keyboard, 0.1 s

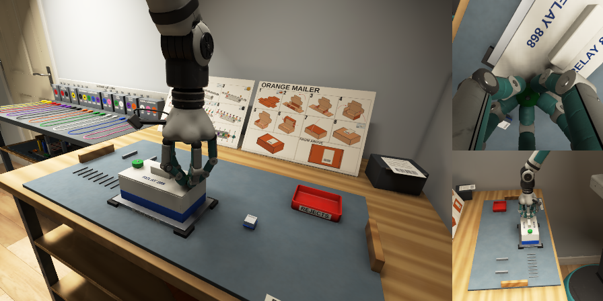R -66 232 407, 0 100 -1, 72 0 70, 19, tips 0 -17 146, 18 -5 146, 10 14 146, -11 14 146, -17 -6 147. Base. Camera 338, 2 38 92, 100 -5 0

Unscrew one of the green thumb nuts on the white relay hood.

> q11 x15 index -1 0 0
